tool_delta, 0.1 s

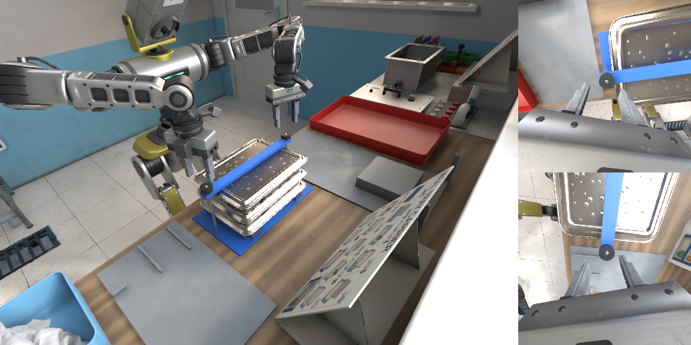R -176 415 548, 0 100 0, 92 0 -40, 52. L 57 416 802, 0 100 0, -90 0 -43, 52. Base. Camera 1448, -4 61 79, 100 7 0

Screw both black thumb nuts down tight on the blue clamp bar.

R485483479500500500500 L482485478500500500500 B500500500
